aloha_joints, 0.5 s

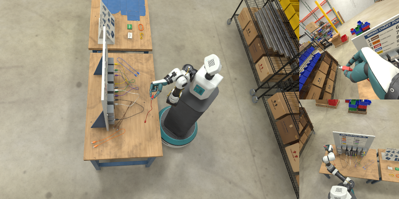R joints 89 -13 95 -33 -110 73, 550 -200 722, 86 32 -39, 35 -94 0, 3, tips 15 33 124, 16 57 125, 6 45 63, -10 43 56, -22 42 51. Torso joints 359. Base. Camera 1177 85 1968, -42 -20 -88, -62 77 12
[1.550, -0.227, 1.666, -0.568, -1.917, 1.282, 0.03, 0.015, 0.033, 0.124, 0.016, 0.057, 0.125, 0.006, 0.045, 0.063, -0.010, 0.043, 0.056, -0.022, 0.042, 0.051, 0.359, 0.000, 0.000, 0.000]

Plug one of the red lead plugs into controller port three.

[1.550, -0.228, 1.666, -0.569, -1.916, 1.282, 0.00, 0.018, 0.056, 0.115, 0.021, 0.032, 0.114, 0.006, 0.045, 0.063, -0.010, 0.044, 0.055, -0.021, 0.041, 0.051, 0.359, 0.000, 0.000, 0.000]
